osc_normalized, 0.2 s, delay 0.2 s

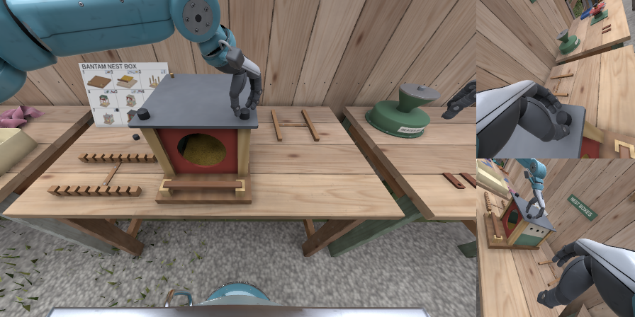R 356 -396 369, 21 15 -97, 79 55 26, 65, tips 15 7 124, 23 87 125, 6 87 125. L 517 -16 311, -2 0 -100, -74 67 2, 36, tips 15 -21 125, 24 -72 125, 6 -72 125. Base. Head 0 48. Camera 140 0 532, 67 0 -74, 0 -100 0

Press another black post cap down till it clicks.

[0.000, 0.000, 0.000, 0.000, 0.000, 0.000, -0.34, 0.000, 0.000, 0.000, 0.000, 0.000, 0.000, 0.000, 0.000, 0.000, 0.042, -0.048, -0.043, 0.000, 0.000, 0.000, 0.26, 0.000, 0.000, 0.000, 0.000, 0.000, 0.000, 0.000, 0.000, 0.000, 0.000, 0.000, 0.000, 0.000, 0.000]
